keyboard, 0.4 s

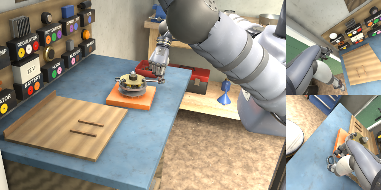R 110 527 1164, 1 100 0, -29 0 -96, 10, tips 15 30 125, 15 66 125, 7 44 66, -10 40 58, -21 39 53. L -119 127 789, 0 100 0, 100 0 -8, 96, tips 15 12 123, 21 -106 124, 4 -106 125, -13 -107 122, -28 -104 102. Base. Camera 570, 3 46 89, 100 -6 0

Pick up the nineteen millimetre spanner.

R> a38 r90 w20 q3 x10 middle 0 1 -2
